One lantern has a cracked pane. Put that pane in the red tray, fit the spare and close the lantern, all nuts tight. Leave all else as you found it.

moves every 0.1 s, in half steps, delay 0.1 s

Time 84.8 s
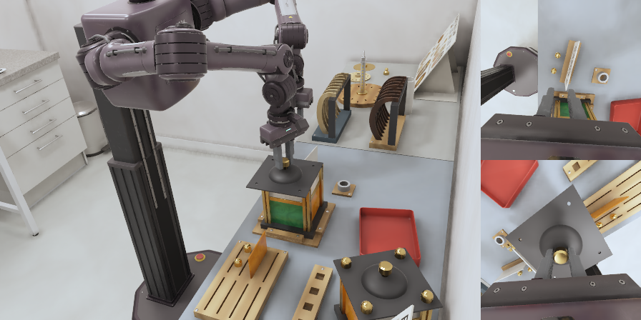C531 R508661497500600500418500442026e459562449 L523669565500600500591500459024e520574634

R448500399e425498444
R448502399e424500452
R445506402e422506458
R439514407e419514461
R436522410e420518468
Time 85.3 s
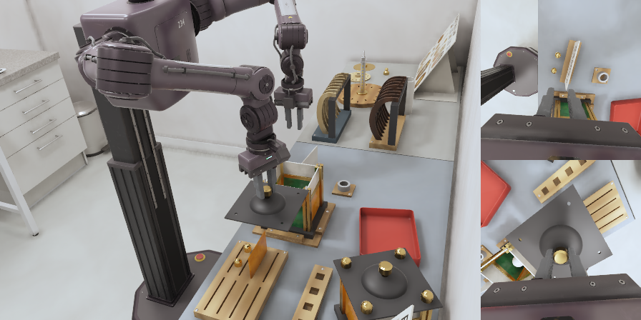C531 R496662471500600500418500442026e437562433 L522669565500600500591500459024e520574634

R434528413e417532471
R434528415e417538477
R433530417e420538485
R438538421e433540492
R443550430e444540496
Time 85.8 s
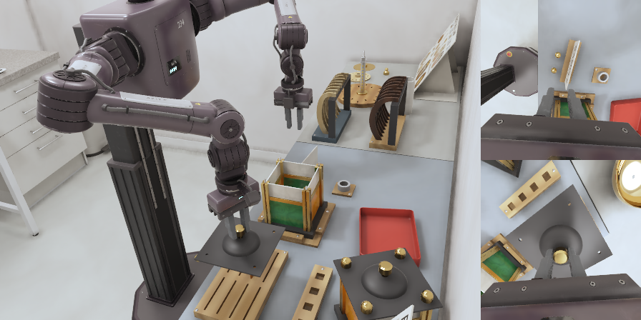C531 R478670446500600501418500442026e412570425 L522668565500600500591500459024e520574634

R458562448e473534498
R475570469e498532499 Le502500494
R490576488
R496578499
R499570504
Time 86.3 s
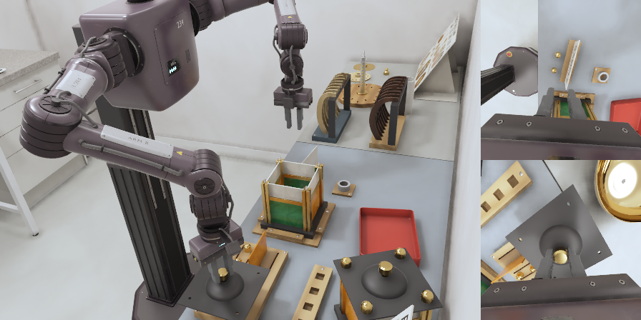C531 R467691430500600501418500442026e405580425 L522668565500600500591500459024e520573634

R500560506
R500540504
R499524502498500499519
R499508502
hold
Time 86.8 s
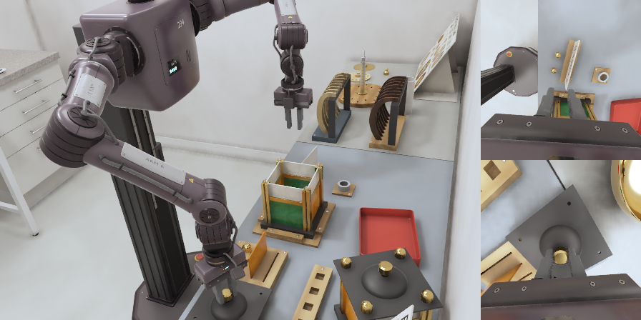C531 R467706430500600500418500442026e412586425 L522668565500600500591500459024e520573634

hold
hold
hold
hold
hold
hold
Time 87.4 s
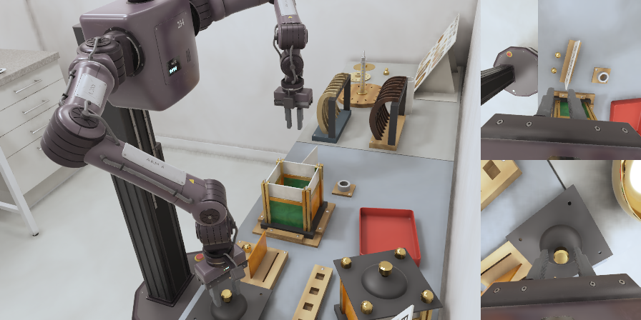C531 R467706430500600500418500442045e412586425 L522668565500600500591500459024e520574634

hold
R499498502
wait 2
R499472504
R500444506500502500500
R506432519500512500500
R511430540500522500477
R518426560500532500500
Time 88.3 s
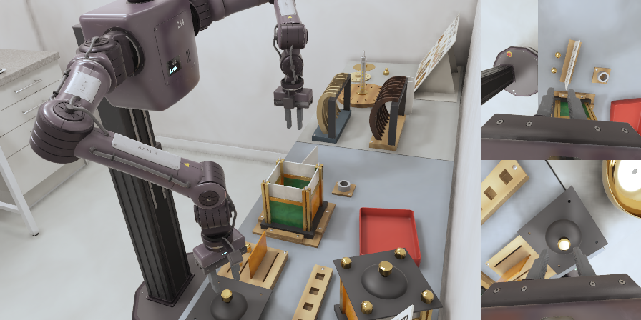C531 R468694433500600500415500448045e408583425 L522668565500600500591500459024e520573634

R524426573500540500500e522482500
R527428581500542500500e537480499
R529434588502542501500e548486503
R533446594502540501500e564488507
R536460597501538503500e581490511
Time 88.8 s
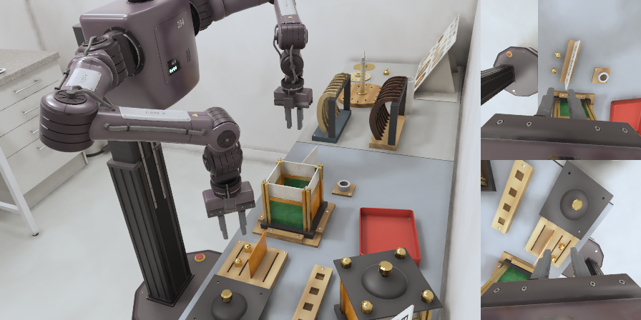C531 R475675455501600500401501483027e412578425 L522668565500600500591500459024e520573634

R539474600501534503500e594492518
R540484603500530500500e602488530
R542492605500526500500e606482538
R540498605500526500500e604494548
R542500603501526498500e599494556
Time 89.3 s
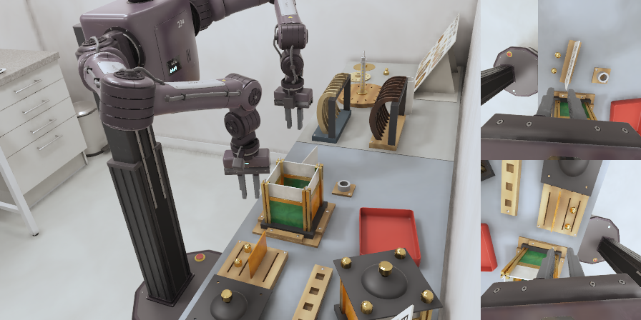C531 R486670480500600500400500510022e438574432 L522669565500600500591500459024e520573634

R542500603503526499500e594494567
R542496603502526501500e587498571
R540498598500524500500e577512574
R534506585500520500500e563516571
R527516570501516498500e548508559
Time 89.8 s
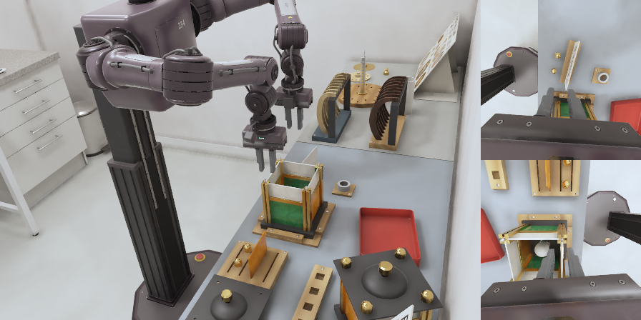C531 R498670509499600500406500534022e463574450 L523669565500600500591500459024e520574634

R514530542501510498500e530510539
R504542517
R499546502500502500500
R499538497501502498478
R498524499501500498500
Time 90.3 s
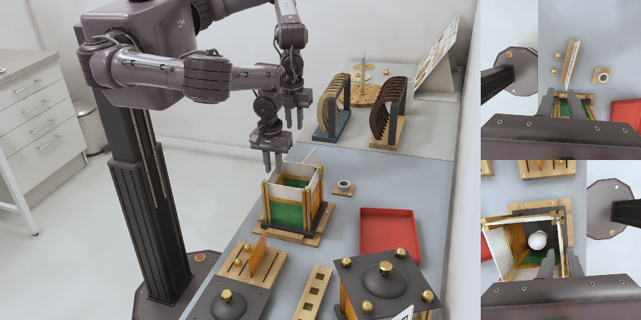C531 R502680520499600500409500542022e471579461 L522669565500600500591500459024e520573634

hold
hold
hold
hold
hold
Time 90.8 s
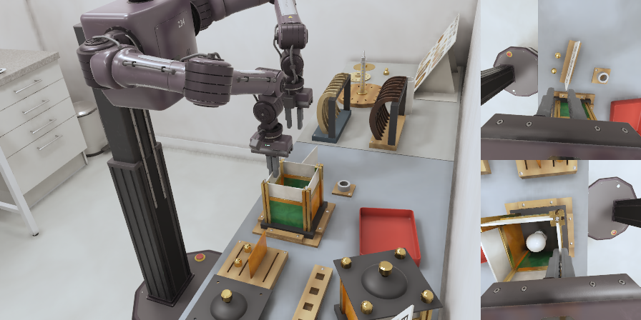C531 R502683520500600500409500542002e471581461 L523669565500600500591500459024e520573634

hold
R496498499
R496496499
R498486499
R498472499
R496456499
R496442499e495466492
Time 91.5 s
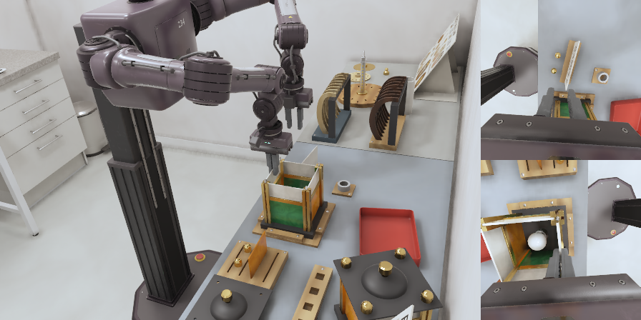C531 R502679520500600500409500542002e471579461 L523669565500600500591500459024e520573634

R497430497e494438498
R495426490e490422498
R493446467e478434485
R488474440e465462463 L496500494
R486492413e452486446 L486500475
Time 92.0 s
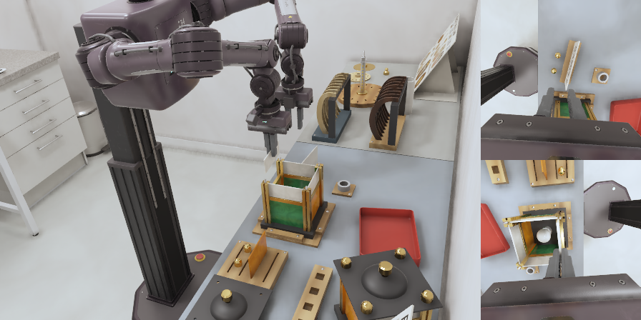C531 R502663518501600500409501542002e467563458 L523668565500600500591500459024e520573634

R484502396e445496441 L476500450
R482506389e439500441 L465500429
R483506391 L456500413e523486398
R482506395e437512451 L453502408e518486389
R484508396 L453502408e509500390
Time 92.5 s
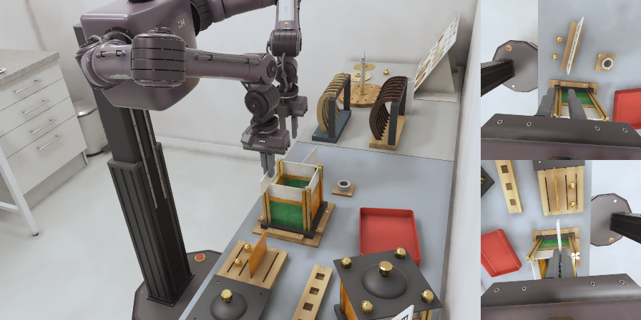C531 R498663489500600500409500542002e451561441 L516669550500600500591500459024e525572617

R484524400 L453502408e501510394
R486540412500500500500 L455504410e495514400
R490560436 L461510421e490516413
R495576462501500498500 L467520439e485518426
R497586484 L481538465
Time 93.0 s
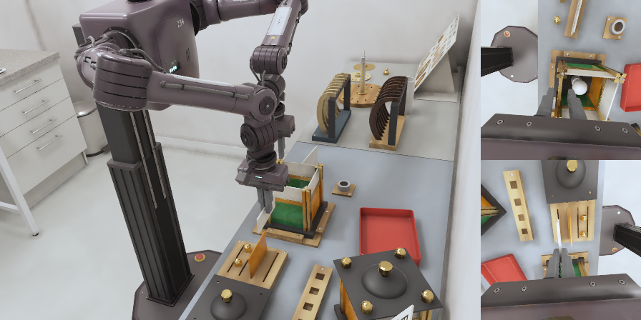C531 R495672463500600501409499542002e438566433 L504671525500600501591500459024e525574589

R499588497503500499500 L492554488
R500586504503500497500e514564503 L498560499
R500584506e507570505 L499560502
R497570503501500498500 L499554502e493540489
R497552501 L497544501e495538496
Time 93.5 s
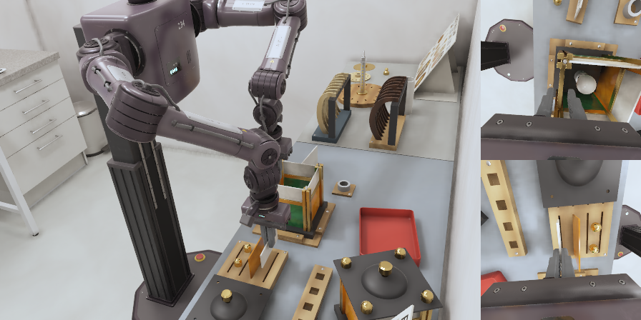C531 R495695461501600503409499542002e441583433 L502684519500600500591500459024e523583581

R499528502501500498500 L499526504
hold
L499498504500500500500
L499498504500500500476
hold
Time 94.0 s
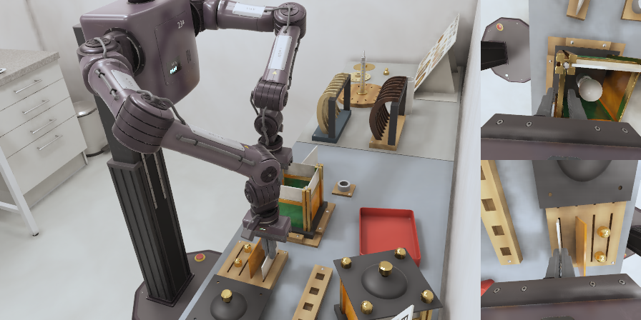C531 R495705461502600504409500542002e442587434 L502692519500600500591500459024e523588581

hold
hold
hold
hold
hold
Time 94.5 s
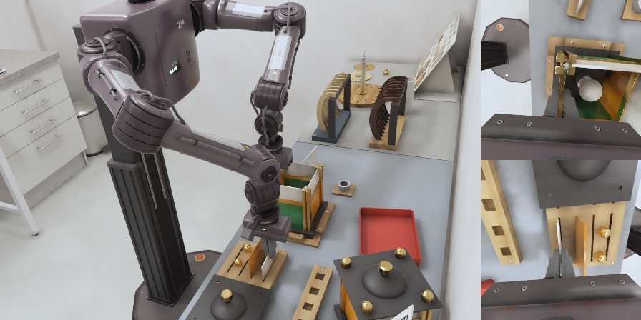C531 R495705461502600504409500542002e442587434 L502692519500600500591500459009e523588581

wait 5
L500498504
hold
L499498504
hold
hold
R499502504 L499488504
R499504504 L499478504
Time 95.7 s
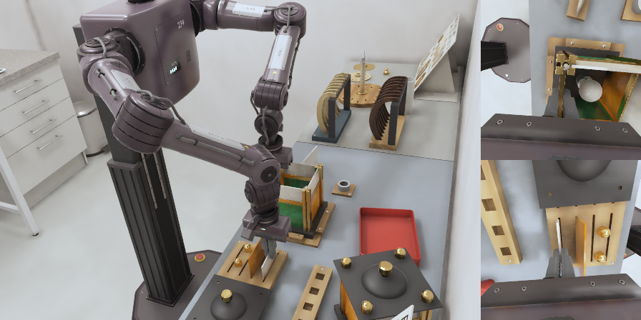C531 R495705461502600504409500542002e442587434 L502692519500600500591500459008e523588581

R497504503 L499474504
R497506503 L499472504
R499506502500502500500 L499458504
R499504502 L500444504
R497502501 L501436503
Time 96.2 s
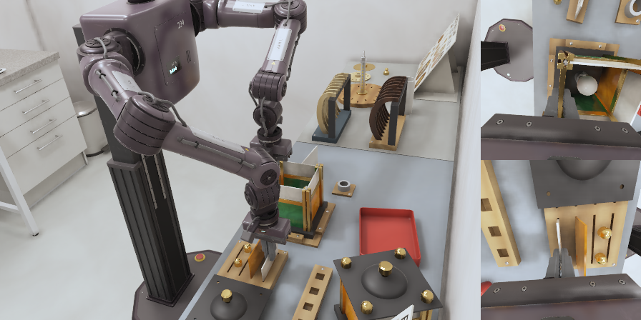C531 R495707461502600504409500542002e442588434 L502684519500600500591500459008e524584583

R496502499 L499436504e501450503
R496504499 L497448503e496442494
R497506501 L497464501e496454494
L497480501e497474497
hold
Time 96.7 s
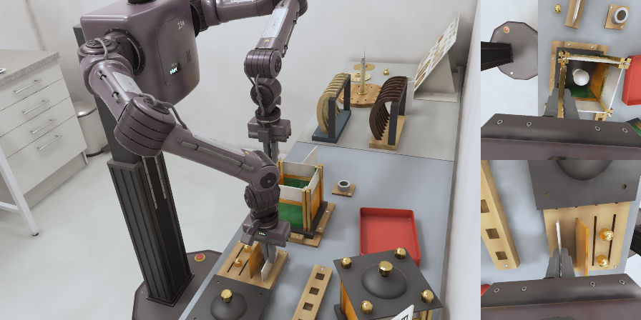C531 R494709461502600504409500542002e442589434 L502669520500600500591500459008e524571584

R499500502
hold
L502498507
R499502504496500500500 L508500529
R500508504493500502500 L517502558
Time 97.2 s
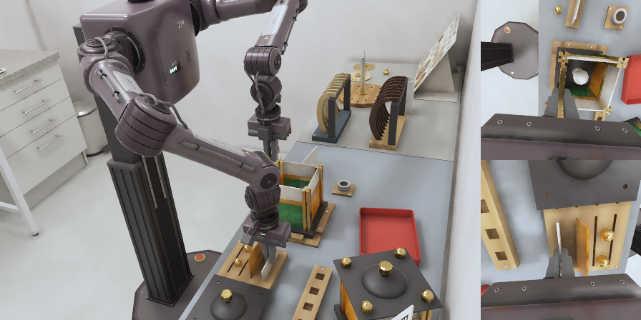C531 R494709461502600504409500542002e443589435 L502668520500600500591500459008e524570584

R500510504495500502500 L525504588
R500508504497500503520 L530506607
L532506613e502492610
L532506613e490490605
R497498501 L531506612
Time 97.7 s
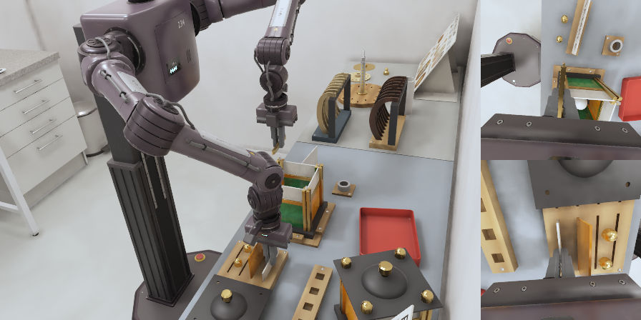C531 R495711461499600500409499542002e446591437 L509670544500600500591500459008e526569608

L531506612
L532504613
R499494502 L533506611
R497472501 L531512610
R498444499 L530520607
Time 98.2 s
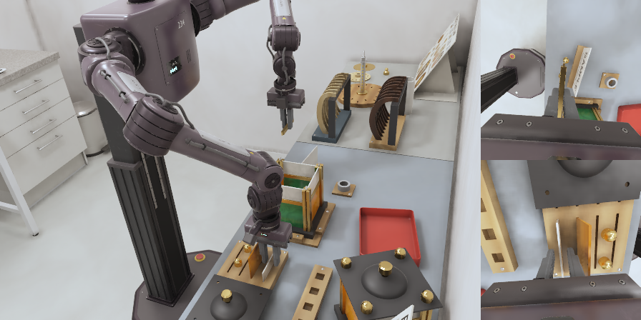C531 R495711461500600500409499542022e445591436 L518672575500600500591500459008e515571642

R498424499 L527542598e443536573
R493418502 L522566583e456538548
R476440508 L517588558e484536515
R458474514500498500500 L510602531e510534491
R462506511 L502610511
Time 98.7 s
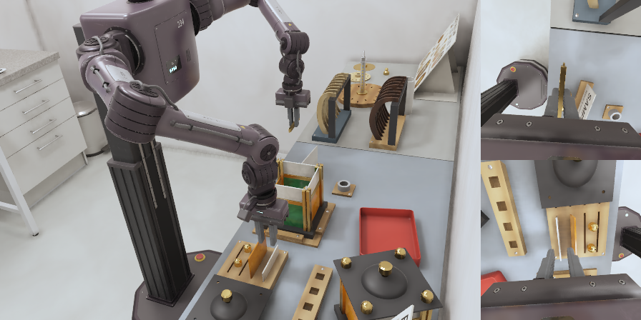C531 R492693462500600500409500542022e439581432 L525687599499600500591501459008e502580659

R474528505 L500608500e528548466
R486540503 L497598497e523550466
R495536502 L497582497e525538462
R497520501 L499554497
R498506499500500500478 L497528497498500499518
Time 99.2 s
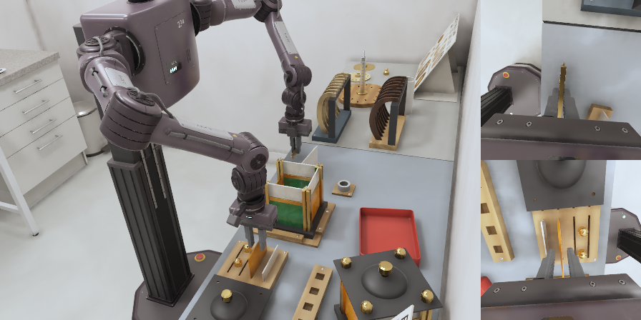C531 R487699464500600500409500542022e438584431 L525714602499600501591501459008e509591650

L496510499
R497498501 L497502497
hold
hold
L498500499
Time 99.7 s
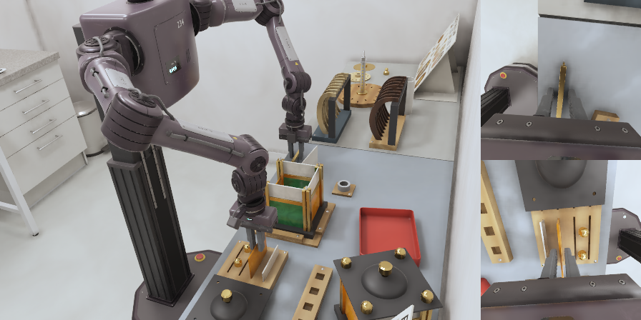C531 R486700464500600500409500542013e438585432 L525720601500600500591500459026e510593648

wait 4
R498500499
hold
hold
R498492499 L498472499500500500496
R496482499 L498442499
R498476499 L498414499
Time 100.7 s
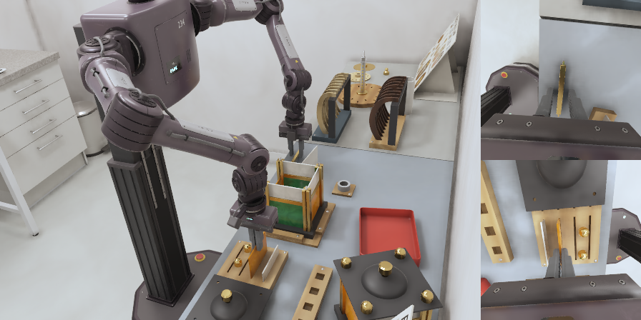C531 R487699464500600500409499542002e438585432 L526715601500600500591500459026e509592649

R497478501 L497394501
R498482499e506488502 L496388494500500500500
R498484499 L494390481
R498480499 L489400460
R498474499 L483414438
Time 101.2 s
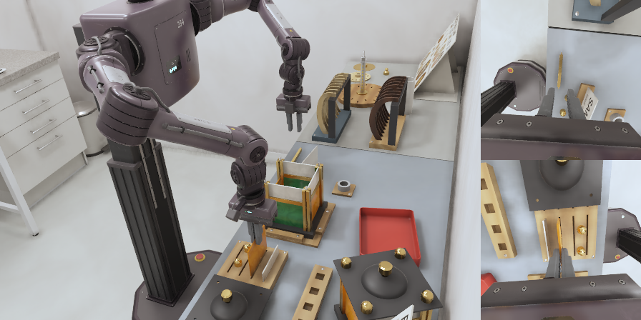C531 R487694464500600500409500542002e437581431 L525687598501600499591499459022e501583659

R498466499 L479434415e555482446
R498458499 L473454400e568486421
R496450499 L472472393e572490405
R496444500 L471482391
R497442503 L472482391
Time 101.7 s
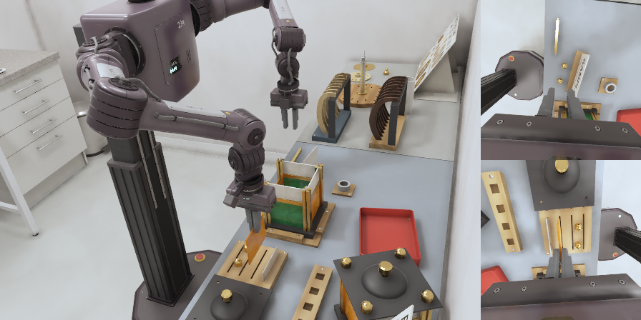C531 R487683464500600500409500542002e433577429 L519673572500600500591500459022e514579644

R497444503 L470484393
R495444509 L469486394
R491444512e494474500 L467486394e522452374
R490446515e495474502 L462490396e514450373
R487448518e495478502 L459494399e503488384
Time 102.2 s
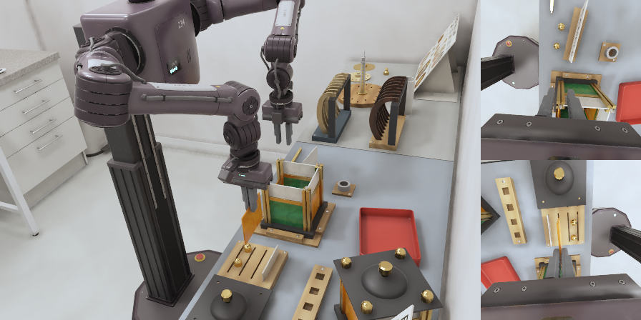C531 R486667466500600500409500542002e429570428 L512669542500600500591500459022e526575612

R485450524e497480503 L454504406e496512398
R486454527e500472504 L459514421e486518412
R486460527e502468507 L472540449e490530436
R487468523e502474507 L486566475e491542460
R490476520e502482505 L496580492e493546478
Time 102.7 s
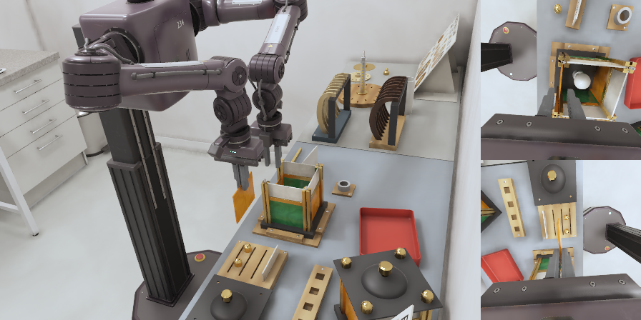C531 R482655471500600500409500542002e427563429 L502676520500600500591500459022e525577585

R494482515e504484506 L500576500e495552492
R497490507 L500558504e495544496
L499538504e496528499
L499530502
L499528502500500500478
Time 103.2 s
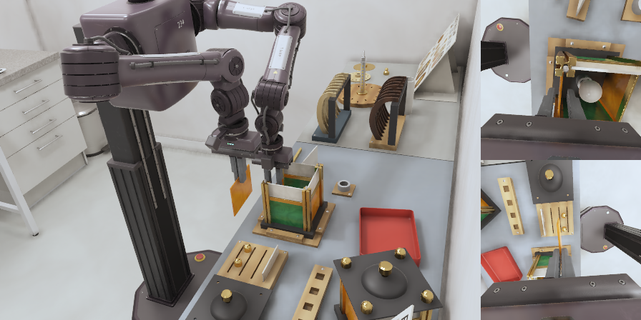C531 R481652473500600500409500542002e427559430 L502693520500600500591500459022e523588582

L499516504
L499504504
R499498504 L499498502498500499500
L499498502
hold
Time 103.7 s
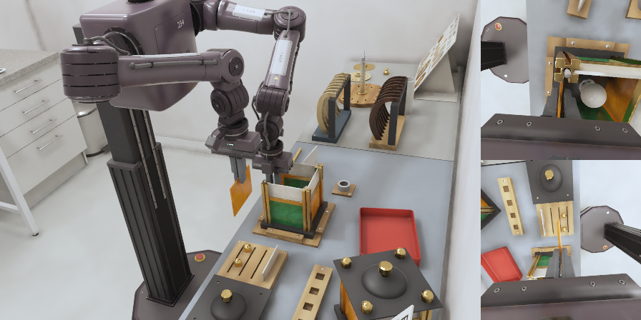C531 R481652473500600500409500542002e427559430 L502696520500600500591500459004e522591581

hold
hold
hold
R499498504
R500498506
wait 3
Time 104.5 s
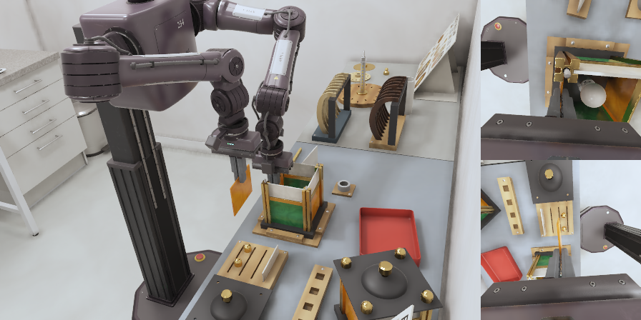C531 R481652474500600500409500542002e427559430 L502696520500600499591500459002e522591581

L499486504
L499468504
L499450502
L499434502
L497410501
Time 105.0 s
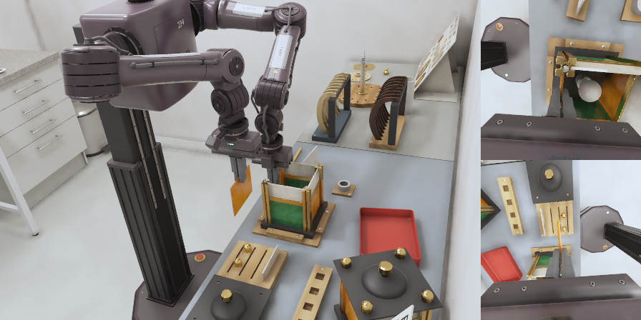C531 R481652474500600500409500542002e427559430 L502690520500600499591500459002e523588583

Re504498501 L499394504e504424506
L499386504e496388500
L499388502e487384501
L507400498501500498500e483402506
L520418493499502497500e485434507
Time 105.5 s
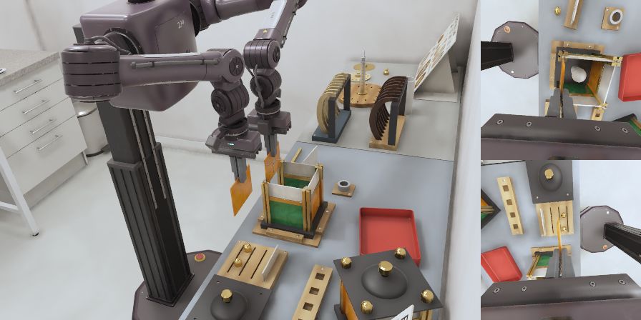C531 R481652474500600500409500542002e427559430 L502661520500600499591499459002e523564585

L548456482495502492500e492470504
L576488469491502484500e497492497
L596502459490502481500e496500488
L605508454489502479500e497504484
L607508453488504476500e500514483
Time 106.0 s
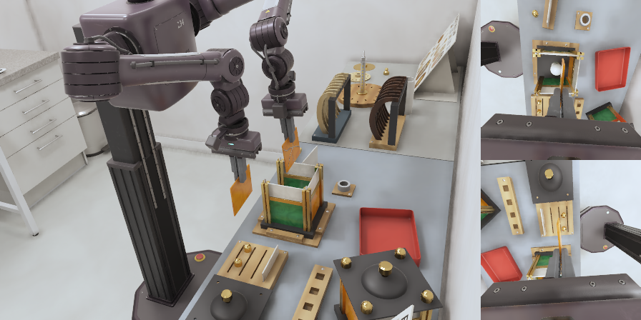C531 R481652474500600500409500542002e427559430 L518651513510599494590488457002e521555585

L609508455486504475500e504526484
L608508457488504476500e501526479
L609510455488502476500e497522473
L609512453488502476500e496528471
L605518454488504476500e497538469
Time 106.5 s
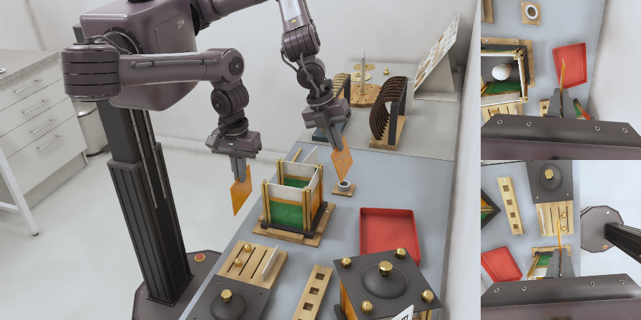C531 R481652474500600500409500542002e427559430 L546653501529594484584467457002e521560580

L596536459486502475500e496544466
L586556464486502475500e496562466
L563578475487502478500e501588475
L540598485490502481500
L519606494491500484500
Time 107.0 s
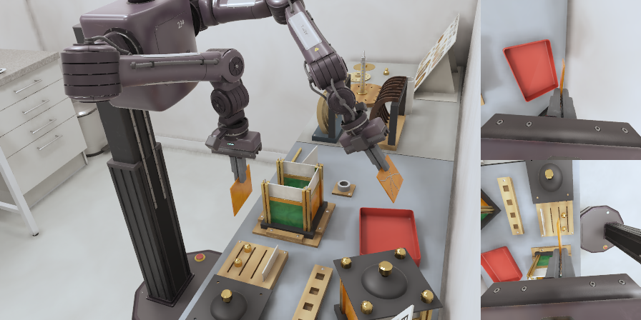C531 R481652474500600500409500542002e427559430 L575667489549582473572443461002e520575572

L503604499492500486500e483596487
L497586501493500489500
L497562503494500493500
L495532502497500497500
hold
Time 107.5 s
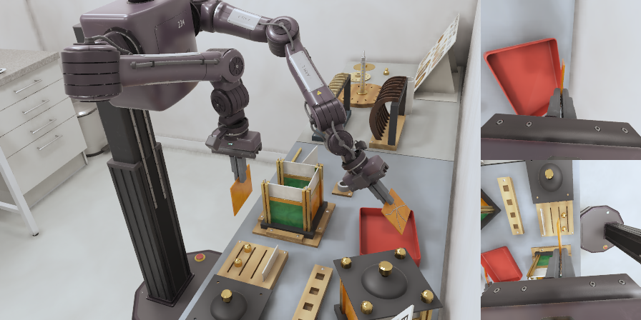C531 R481652474500600500409500542002e427559430 L578692487558575468565433464002e516596569

hold
hold
hold
L496518505
L493538506500498500500
L494546504e473552486
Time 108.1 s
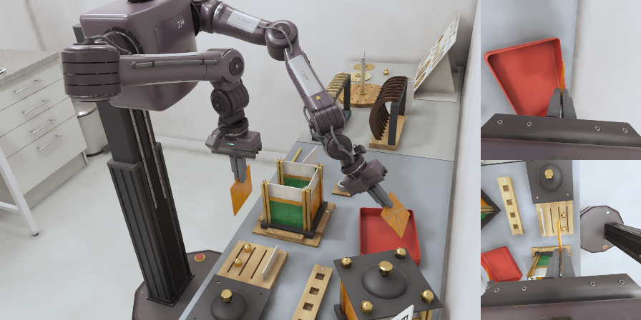C531 R481652474500600500409500542002e427559430 L578695487559574468565433464002e515598568

L498542506e474552490
L496532505e476540491
L497518503498500499540e479526488
L499506504498500499540
L498500506500500500540
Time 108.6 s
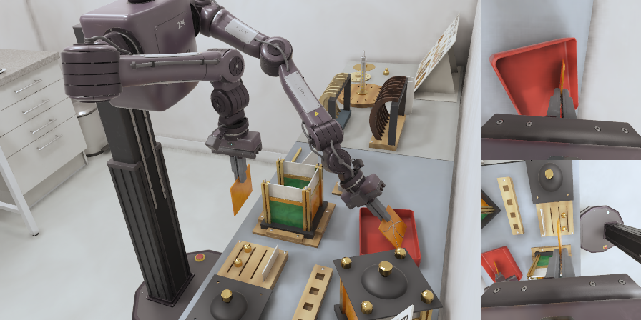C531 R481652474500600500409500542002e427559430 L577706487559574468566433465002e510608566

L496498505500500500540
L497498503500500500540
L499496504500500500540
L497496503500500500529
hold
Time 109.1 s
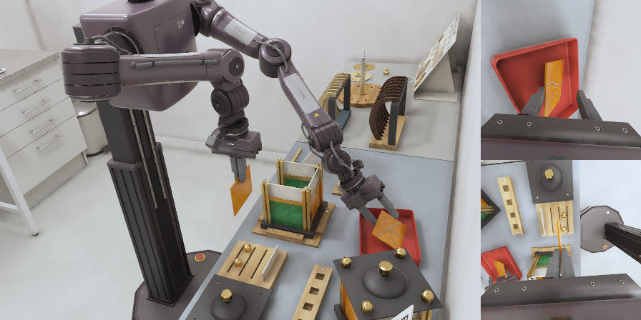C531 R481652474500600500409500542002e427559430 L577706487559574468566433465056e509608566

hold
hold
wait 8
L498496506
L490486509
L482476513
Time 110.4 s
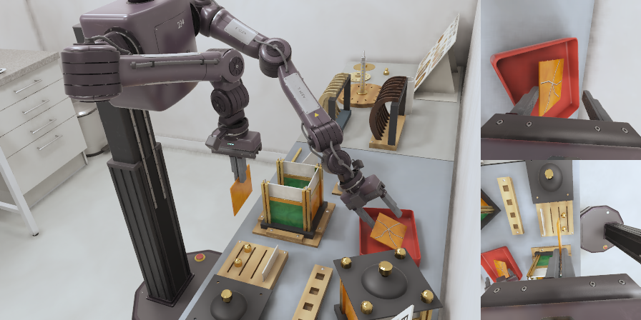C531 R481652474500600500409500542002e427559430 L577706487559574468566433465078e510608566

L482468515
L484460513500500504500
L485440511505500510500
L486422514509500516500
L484420537512500519500e527438530
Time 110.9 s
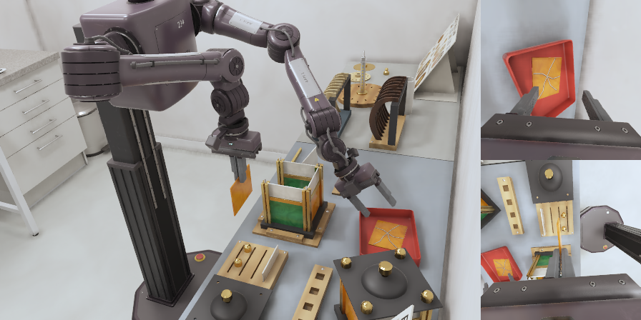C531 R481652474500600500409500542002e427559430 L573696490556577469568436464078e518599573

L482432564513500522460e528440545
L481456589511500521460e527454564
L481478608511500521460
L482488617512500519500
L481490614510500519500
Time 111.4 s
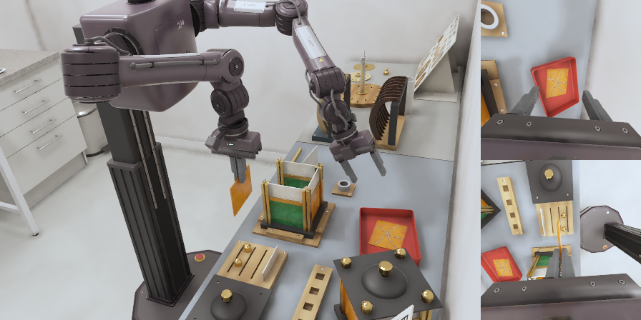C531 R481652474500600500409500542002e427559430 L568681505542588477577452458078e525584590

L479492614510500519461
R497498501 L476492615510500519500e501476577
L472494615510498519500
L466498613511498517500
L459502610509498516500
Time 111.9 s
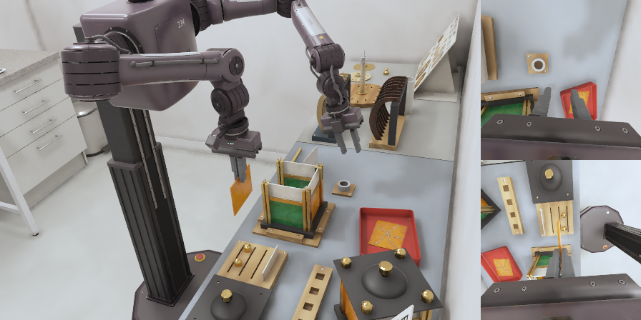C531 R481652474500600500409500542002e427559430 L561678540525596486585472455028e526578614

R500498506 L452506606508498514500
R508498524 L445510601506498513500
R519498546 L442514598506498513500e473498567
R532498570503500499500 L442514598507496511500
R540500588 L440516597507496511500
